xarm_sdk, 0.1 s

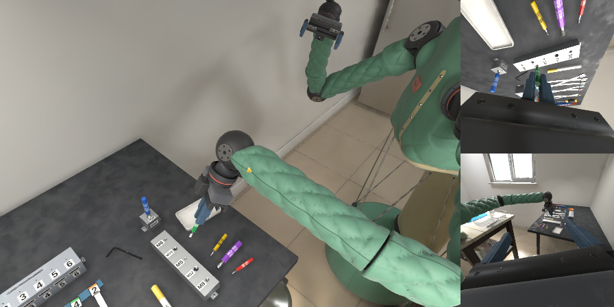R 513 -55 365, 23 97 -7, 95 -21 22, 110. L 805 552 147, 38 28 -88, -38 91 13, 9. Camera 661 1010 798, 11 -73 -68, -99 -14 -1
right.set_servo_cartesian([512.8, -54.9, 365.0, 108.0, -76.5, 149.4])
right.set_gripper_position(850)
left.set_servo_cartesian([805.0, 552.4, 146.6, 171.9, 27.4, -160.9])
left.set_gripper_position(69)

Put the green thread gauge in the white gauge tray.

right.set_servo_cartesian([512.7, -54.9, 365.1, 107.7, -76.5, 149.6])
left.set_servo_cartesian([810.7, 532.4, 144.1, 158.7, 24.6, -185.3])
left.set_gripper_position(49)
